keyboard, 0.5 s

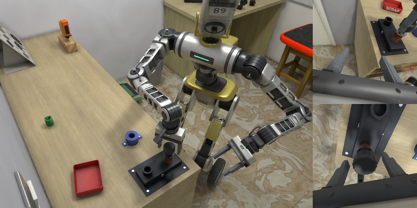R 66 842 664, 1 100 0, -92 1 40, 75. L 265 836 580, -78 58 -24, -29 0 96, 72. Base. Camera 961, 1 67 74, 100 -1 0

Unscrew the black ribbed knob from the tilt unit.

R> x62
